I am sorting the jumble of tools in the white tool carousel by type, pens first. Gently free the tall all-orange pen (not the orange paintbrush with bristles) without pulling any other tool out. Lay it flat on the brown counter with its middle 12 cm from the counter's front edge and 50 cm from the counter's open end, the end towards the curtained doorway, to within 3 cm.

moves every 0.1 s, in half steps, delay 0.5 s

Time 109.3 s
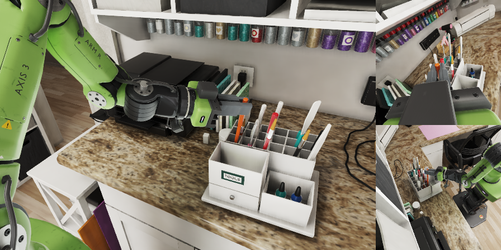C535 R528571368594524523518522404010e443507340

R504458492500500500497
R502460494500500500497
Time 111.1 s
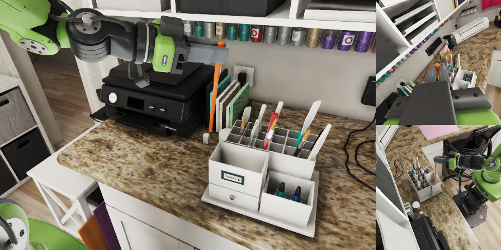C535 R513540362594525522517522404010e433489312

R490532495513514513497
R488542493519518519500
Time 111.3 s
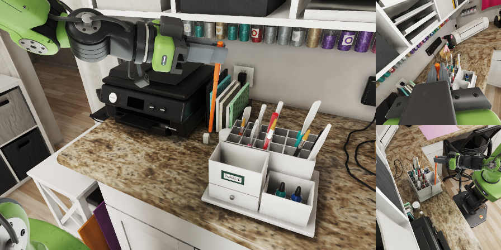C535 R513541362594525523517522404010e433489311

R488548491521520521497
R487548487521522521500
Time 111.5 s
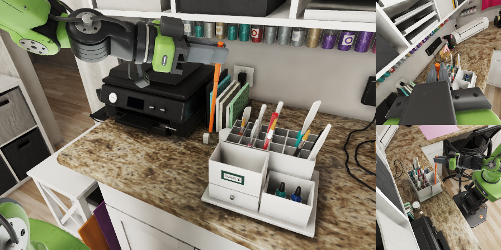C535 R513541362594525522516523404010e433489312

R485548487521524521500
R483550489521524521500
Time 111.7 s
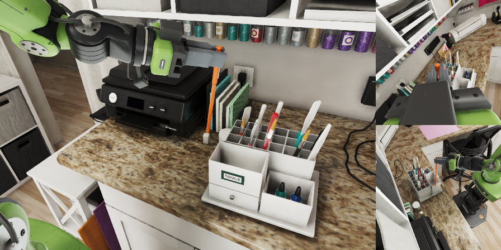C535 R512545362594529518510528404010e432490314

R483550489521522521497
R483548489521522521497
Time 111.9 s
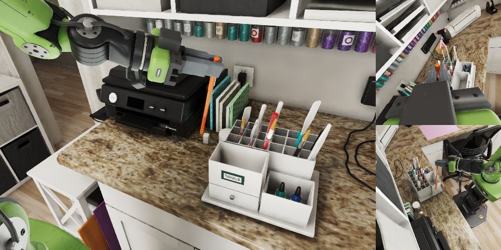C535 R510550361593535514501536407010e432491316

R483548489521524521497
R484548491521524521497
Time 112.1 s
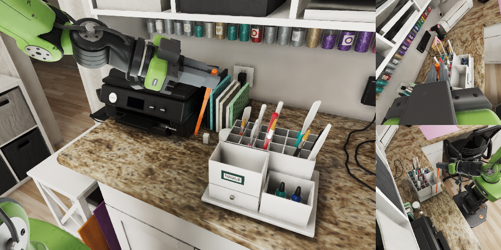C535 R509555360591541509489542410010e432492318

R484548493521522519497
R484548491521522519497
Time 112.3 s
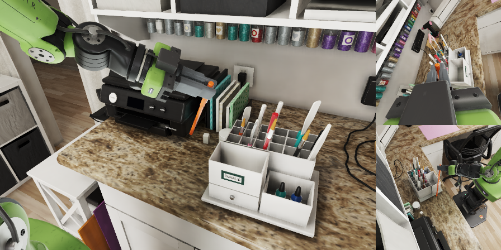C535 R507561359588547504478548415010e433493320

R482548491521524521500
R482548491519524521497
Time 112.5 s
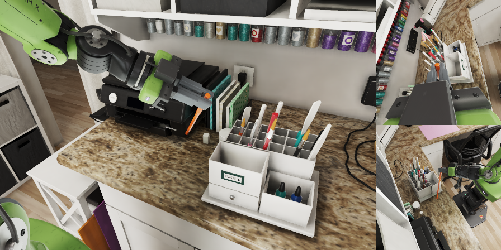C535 R505567358584554501467552421010e433494322

R484546493519524521497
R484546493521524521497
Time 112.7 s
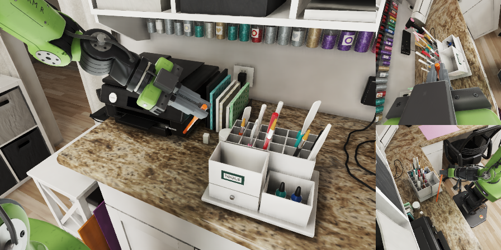C535 R503572358580560498457556429010e434494323

R484544493521524519497
R482544493519524519500
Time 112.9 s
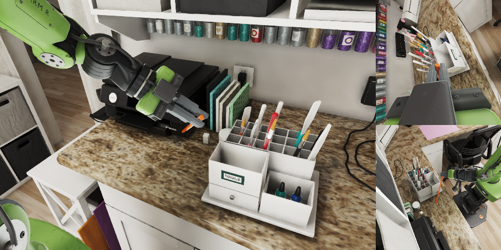C535 R501578357575566496446557438010e435495324

R482544495519524521497
R484544495519524521497
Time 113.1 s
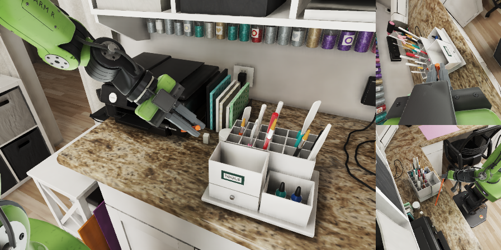C535 R499583357569572494437557447010e437496325

R486544495519524521497
R486544497519524521497
